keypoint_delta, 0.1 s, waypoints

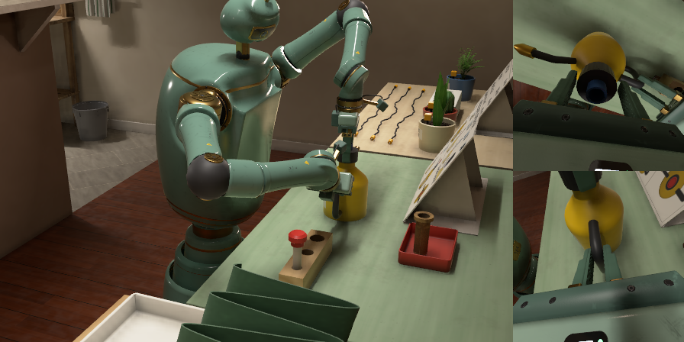R 203 633 1479, 30 57 76, 93 0 -36, 17. L 241 563 1574, 1 100 2, -22 2 -97, 66. Base. Camera 743, 0 36 93, 100 1 0

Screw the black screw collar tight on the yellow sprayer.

R499500500517498496486498507 L500500501570500514430501485 B500500500
